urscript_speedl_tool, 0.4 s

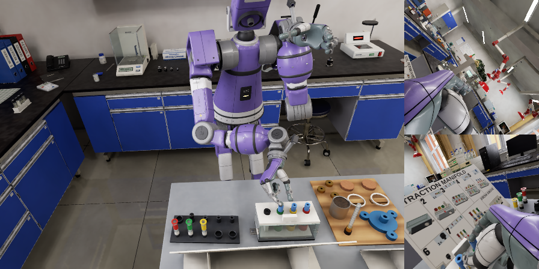R 221 674 565, 37 57 -73, -89 0 -45, 12, tips 15 28 124, 15 65 125, 7 43 69, -10 41 62. L 250 202 688, -58 -7 -81, -81 4 58, 96, tips 15 12 123, 21 -106 124, 4 -106 125, -13 -107 122. Base. Camera 1670, -4 58 82, 100 7 0

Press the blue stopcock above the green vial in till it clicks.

speedl(in_tool([-0.028, -0.001, 0.004, 0.00, 0.00, 0.00]), a=5) # right
rq_move(221) # right
set_thumb([0.000, 0.000, 0.000]) # right
set_index([0.000, 0.000, 0.000]) # right
set_middle([0.000, 0.000, 0.006]) # right
set_ring([0.000, -0.001, 0.003]) # right
speedl(in_tool([0.000, 0.000, 0.000, 0.00, 0.00, 0.00]), a=5) # left
rq_move(0) # left
set_thumb([0.000, 0.000, 0.000]) # left
set_index([0.000, 0.000, 0.000]) # left
set_middle([0.000, 0.000, 0.000]) # left
set_ring([0.000, 0.000, 0.000]) # left
set_base([0.000, 0.000, 0.000])
